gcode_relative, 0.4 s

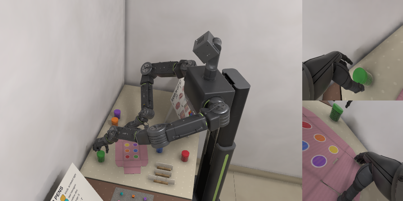R 420 -192 6, 1 0 -100, 99 -15 1, 81, tips 13 -20 98, 18 98 99, 4 98 100, -10 98 97, -24 96 80. L 628 -20 82, 3 -1 -100, -91 41 -3, 43, tips 13 -1 105, 13 -77 105, 6 -37 62, -8 -34 55, -18 -33 50. Base. Camera 697 1204 1335, -22 -78 -59, -97 23 6

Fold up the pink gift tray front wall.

T1 G91 G1 X9.7 Y12.9 Z-0.7 A0.4 B-0.2 C1.5 S80.6
T1 M100 (index) -0.5 0.6 -1.3
T1 M100 (middle) -1.1 0.9 -0.2
